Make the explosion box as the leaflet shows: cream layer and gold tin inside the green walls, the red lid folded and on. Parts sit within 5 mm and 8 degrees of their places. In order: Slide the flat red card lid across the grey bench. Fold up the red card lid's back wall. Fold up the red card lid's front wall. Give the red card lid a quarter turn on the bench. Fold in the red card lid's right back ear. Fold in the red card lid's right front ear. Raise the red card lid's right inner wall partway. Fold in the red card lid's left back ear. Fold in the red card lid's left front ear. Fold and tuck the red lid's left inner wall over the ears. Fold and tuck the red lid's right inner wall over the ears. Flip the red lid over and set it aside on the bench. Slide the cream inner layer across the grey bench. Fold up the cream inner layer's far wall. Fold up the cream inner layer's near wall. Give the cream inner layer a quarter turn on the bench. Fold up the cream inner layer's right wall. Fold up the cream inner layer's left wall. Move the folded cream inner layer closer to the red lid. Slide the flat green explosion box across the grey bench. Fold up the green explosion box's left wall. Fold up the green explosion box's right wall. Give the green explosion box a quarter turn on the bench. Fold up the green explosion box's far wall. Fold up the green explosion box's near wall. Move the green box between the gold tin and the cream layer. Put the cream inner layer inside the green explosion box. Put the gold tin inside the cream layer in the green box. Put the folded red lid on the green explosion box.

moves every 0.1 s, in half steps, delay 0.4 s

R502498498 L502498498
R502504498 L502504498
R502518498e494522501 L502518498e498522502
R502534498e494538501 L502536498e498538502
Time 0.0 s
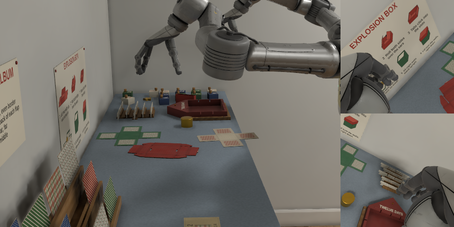C515 R551567763500600500404500527103t509490633i525612635m507613635r489613631e654540787 L489570643500600500596500473104t509510633i525388635m507387635r489387631e532546551

R502542498e494546501 L502544498e498546502
R502538498e494542501 L502540498e500540502
R503526495e492538500 L502526498e500534502
R503510495e492524500 L503510495
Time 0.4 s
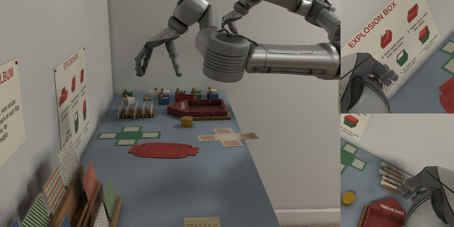C515 R551573763500600500404500527103t509490633i525612635m507613635r489613631e654543787 L489576643500600500596500473104t509510633i525388635m507387635r489387631e531550552

Re494512501
hold
L502500498
hold
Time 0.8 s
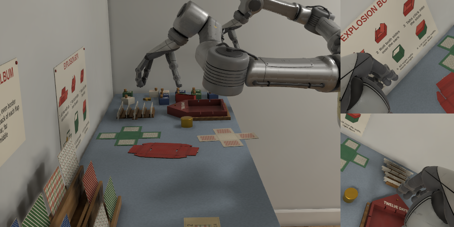C515 R551578763500600500404500527103t509490633i525612635m507613635r489613631e654550787 L489581643500600500596500473104t509510633i525388635m507387635r489387631e532556552

Ri500501500
Rt499495498i500508497m500503498r500501499
Rt498485493i500518490m500513493r500508496
Rt497477488i500524484m500522485r500517489
Rt498477485i500521483m500522483r500525482
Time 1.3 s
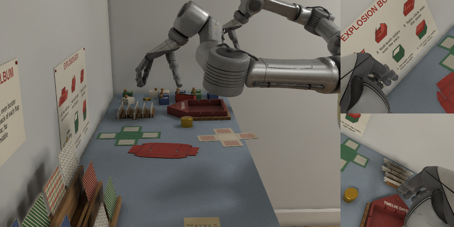C515 R551578763500600500404500527103t509490633i525612635m507613635r489613631e654550787 L489580643500600500596500473104t509510633i525388635m507387635r489387631e532556552

Rt499485489i500515484r500518485
Rm500510490r500514487
Rt500497496
hold
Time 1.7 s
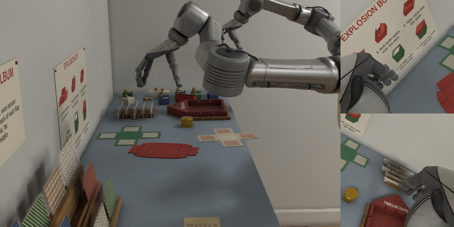C515 R551578763500600500404500527103t506468622i525634622m507632622r489629621e654550787 L489580643500600500596500473104t509510633i525388635m507387635r489387631e532556552

Lt500499500i500499500
Lt503481504i501490496m500494500r500499500
Lt508450504i502479490m500481497r499489497
Lt515416489i503465477m499464488r496477490
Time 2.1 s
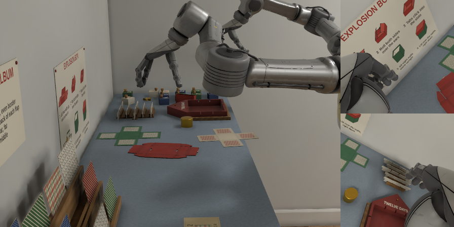C515 R551578763500600500404500527103t506461616i525643612m507642613r488642609e654550787 L489580643500600500596500473104t509510633i525388635m507387635r489387631e532556552

Lt519406467i503467474m498457478r494469484
Li502479482m498472483r494468477
Lm499487490r496479483
Lm500494494r498494495
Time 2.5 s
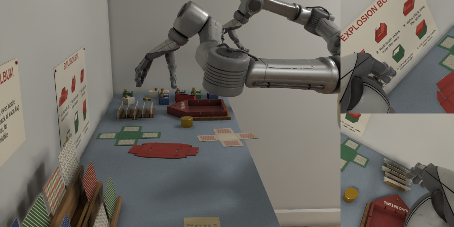C515 R551578763500600500404500527103t506461615i525643612m507642612r488643608e654550787 L489580643500600500596500473081t516465638i527368626m506368632r487376628e532556552

Lt500499497i495513511m499509507r500506505
Lt498513499i490548529m499557522r502540522
Lt495533493i491582528m500603500r505589508
Lt493548486i495577513m502599464r507598470
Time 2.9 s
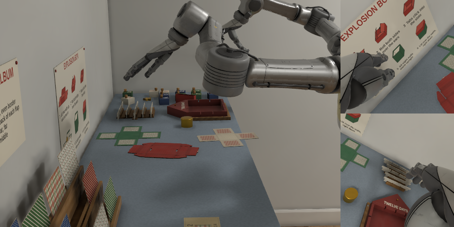C515 R551578763500600500404500527103t506461615i525643612m507642612r488643608e654550787 L489580643500600500596500473040t530399605i529348608m505339614r481345607e532556552

Lt495540482i500558500m503558446r506568444
Lt498520485i501530496r503524454
Lt499508493i501512497m501502486
Lt500503497i500505498r500501494
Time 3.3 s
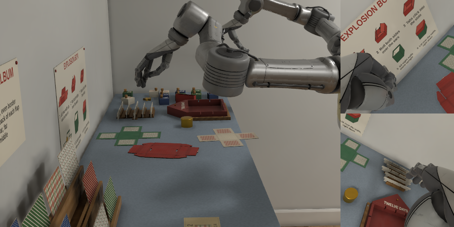C515 R551578763500600500404500527103t506461615i525643612m507642612r488643608e654550787 L489580643500600500596500473000t524438599i517427639m505447605r487447605e532556552

Lt500502498i500502499
R496502491498502500500 Li500501500m500500499
R487510474491504498500
R472520451483506495500e449514500
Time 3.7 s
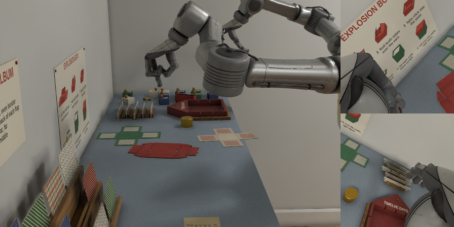C515 R551578763500600500404500527103t506461615i525643612m507642612r488643608e654550787 L489580643500600500596500473000t523451588i519447635m507453581r489457573e532556551

R458528423476510495500e426518497
R447534397472514491500e404518491
R441538371469516486500e382516481
R441538349472516481500e367504468
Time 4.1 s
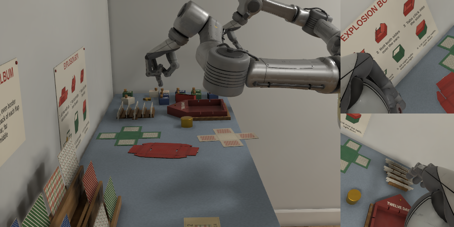C515 R548580758502600493404504529103t506461615i525643612m507642612r488643608e649552787 L489580643500600499596500473000t522452587i519448635m507453580r489457571e532556552

R445538327478518480500e356492451
R455536317485522478500e350476432
R467534315495526476500e350458412
R483534324506530478500e358442394
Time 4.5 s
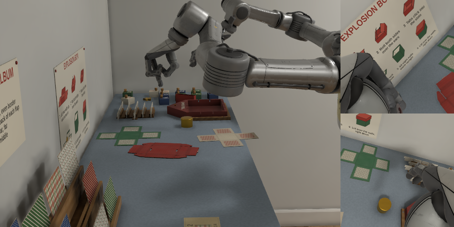C515 R536588732510596472409520537103t506461615i525643612m507642612r488643608e626554783 L489580643500600499596500473000t522452587i519448635m507453580r489457571e532556552

R494534340515532485500e374430379
R503532365525532493500e394424370
R509530394531532500500e415420362
R509524423534532507500e436424366
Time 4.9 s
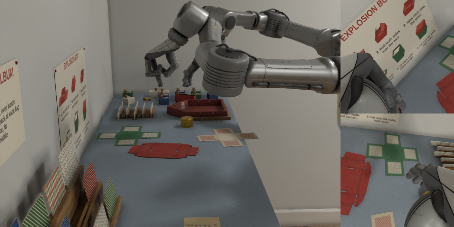C515 R529596695520592465422536551103t506461615i525643612m507642612r489643608e596546766 L489581643500600499596500473000t522452587i519448635m507453580r489457571e532556552

R508518447533530514500e454434375
R505512466530526516500e470444390
R502506481524522516500e482458410
R502500491519516514500e491470433
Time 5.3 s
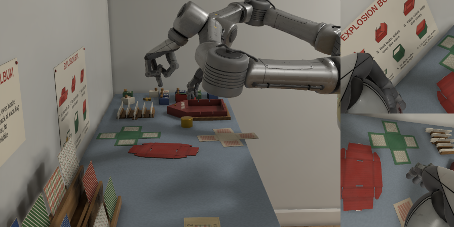C515 R530603672515597481438524574103t506461615i525643612m507642612r489643608e578529738 L489580642500600500596500473000t522452587i519448635m507453580r489457571e532556551

R502500498512510510500e496484458
hold
hold
R503498504
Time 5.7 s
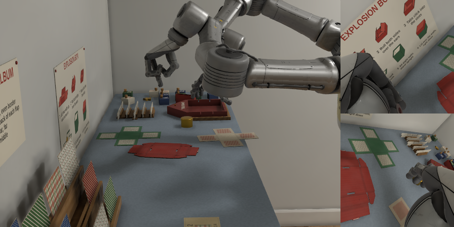C515 R530605667502600498449503586103t506461615i525643612m507642612r489643608e574519719 L489581642500600500596500473000t522452587i519448635m507453580r489457571e532556552

hold
hold
hold
R504498501
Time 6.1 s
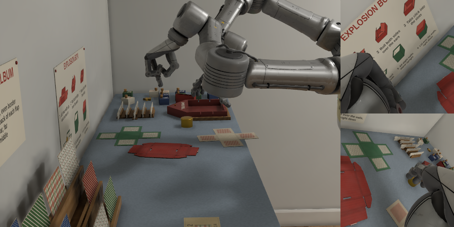C515 R529605668500600500451500587103t506461615i525643612m507642612r489643608e573518716 L489580642500600500596500473000t522452587i519448635m507453580r489457571e532556552

hold
R504496501
hold
hold
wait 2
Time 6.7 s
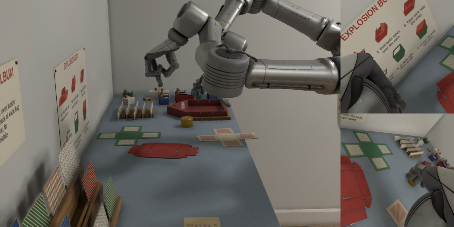C515 R530605668500600500451500587103t506461615i525643612m507642612r489643608e574518717 L489580642500600500596500473000t522452587i519448635m507453580r489457571e532556551

L500494502501502504500
L495490503504506507500
L486482503507510513500
L480472504508514519500e506498480
L474462503509520527500e509492476
L470452502509526535500e513494465
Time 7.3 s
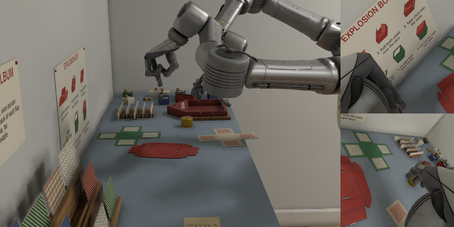C515 R530605668500600500451500587103t506461615i525643612m507642612r489643608e574518717 L488580643498600501596503472000t522452587i519448635m507453580r489457571e532556551

L467446498509530543500e516502458
L468436494508532551500e519504453
L473430489504536558500e524504446
L483426485497540566500e527506443
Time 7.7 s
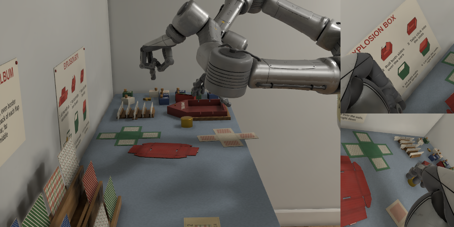C515 R530605668500600500451500587103t506461615i525643612m507642612r489643608e574518717 L482573643481598508589521459000t522452587i519448635m507453580r489457571e534555545

L497426484492544573500e532508438
L515430485485546578500e538506433
L538440484476550582500e542498436
L560456486466554584500e546500436
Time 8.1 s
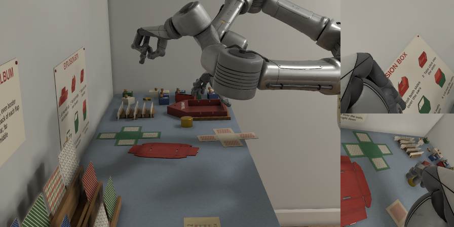C515 R530605667500600500451500587103t506461615i525643612m507642612r489643608e574518717 L474558642447583519561552440000t522452587i519448635m507453580r489457571e539554535

L576476485457556588500e551498437
L590494482448556594500
L597514474437556600500
L597532464429556604500
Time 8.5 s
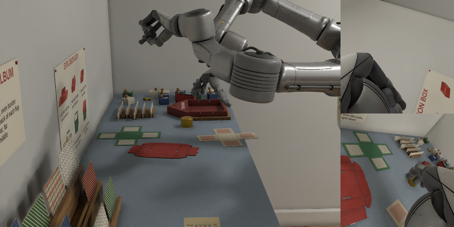C515 R530605667500600500451500587103t506461615i525643612m507642612r489643608e574518717 L481544639416542535493555417000t522452587i519448635m507453580r489457571e548554521

L595554454423556605500
L589576445419558602500
L582596432415560595500e561480459
L573610418415560584500
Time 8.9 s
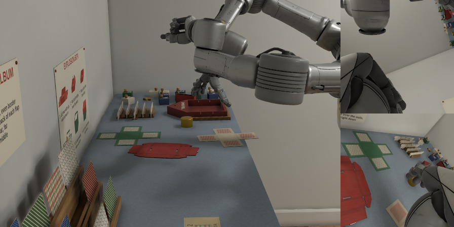C515 R530605667500600500451500587103t506461615i525643612m507642612r489643608e574518717 L498545634416505555445499416000t522452587i519448635m507453580r489457571e560552508

L564618401414560570500
L558614391415558556500
L549606380417556543500
L544594375423552532500
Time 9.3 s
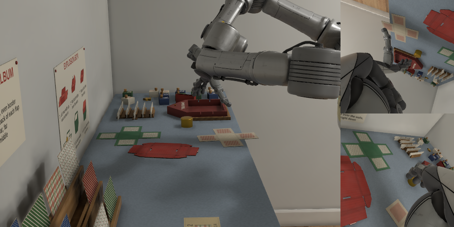C515 R530605668500600500451500587103t506461615i525643612m507642612r489643608e574518717 L517563622447497585448422465000t522452587i519448635m507453580r489457571e575547499

L538580374429546522500
L533564381435540513500
L529546392444532507500
L525532409454526503500
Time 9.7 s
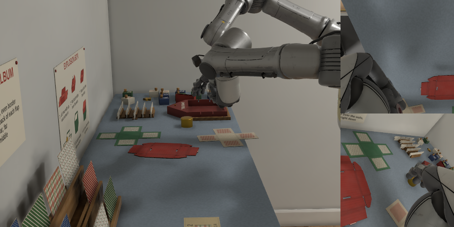C515 R530605667500600500451500587103t506461615i525643612m507642612r489643608e574518717 L528587598479535591479407531000t522452587i519448635m507453580r489457571e587541494

L520522429463520499500
L514512450473512499500
L509506474485506499500
L506500491
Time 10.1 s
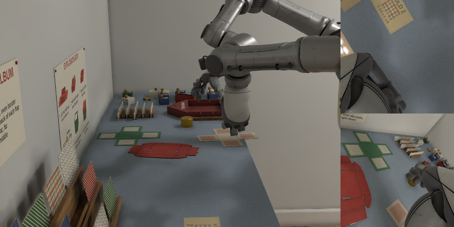C515 R530605667500600500451500587103t506461615i525643612m507642612r489643608e574518717 L535599574496567574497425567000t522452587i519448635m507453580r489457571e595537492

hold
L502498502498500500500
hold
L502496502
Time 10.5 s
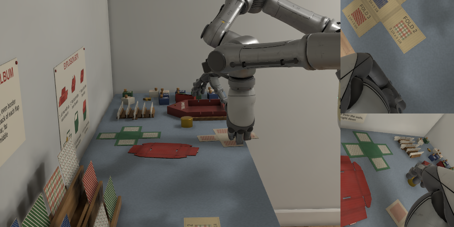C515 R530605668500600500451500587103t506461615i525643612m507642612r489643608e574518717 L537602567501575566501434575000t522452587i519448635m507453580r489457571e597536492

L502478502
L500446502
L500420502
L504424501
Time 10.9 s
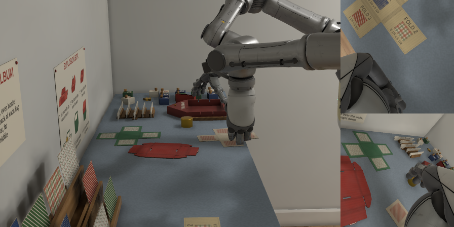C515 R530605667500600500451500587103t506461615i525643612m507642612r489643608e574518717 L537602567501576565501435576000t522452587i519448635m507453580r489457571e596537492

L505452503
hold
L502496502
hold
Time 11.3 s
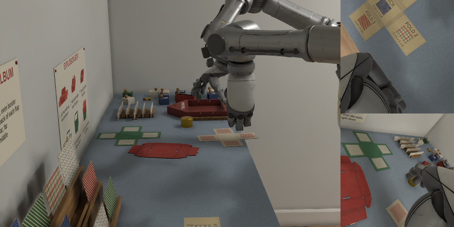C515 R530605668500600500451500587103t506461615i525643612m507642612r489643608e574518717 L537588567500576565501435576000t522452587i519448635m507453580r489457571e597535492

hold
hold
hold
L505496503
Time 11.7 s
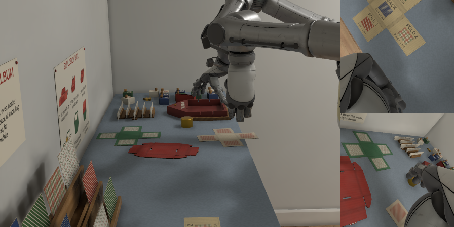C515 R530605667500600500451500587103t506461615i525643612m507642612r489643608e574518717 L537587567501576566501434576000t522452587i519448635m507453580r489457571e597535492

hold
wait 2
L504500501498504500500
L509512502491516506500
L514530507478540513500
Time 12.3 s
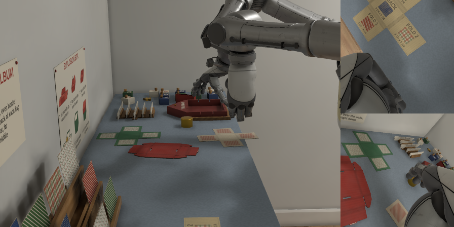C515 R530605667500600500451500587103t506461615i525643612m507642612r489643608e574518717 L537586567501576565501435576000t522452587i519448635m507453580r489457571e597535492

L518546509462564522500
L514552507451582528500
L505546507444590534500
L496532509444586536500
L490516512451574532500
